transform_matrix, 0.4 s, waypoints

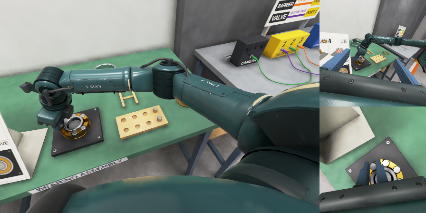R 549 101 62, 23 32 -92, 82 -57 0, 16. L 288 317 309, 56 -83 -7, -83 -56 3, 110. Base. Head -31 48. Camera 97 -41 496, 57 -35 -74, -52 -85 0
right matrix: 0.522 0.823 0.225 0.549 0.757 -0.569 0.321 0.101 0.392 0.003 -0.920 0.062; gripper: 0.016
left matrix: 0.064 -0.827 0.559 0.288 -0.041 -0.562 -0.826 0.317 0.997 0.030 -0.070 0.309; gripper: 0.110
base: 0.000 0.000 0.000
head: -0.550 0.831

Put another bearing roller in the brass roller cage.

right matrix: 0.521 0.823 0.226 0.549 0.758 -0.568 0.321 0.101 0.392 0.004 -0.920 0.058; gripper: 0.030
head: -0.548 0.830
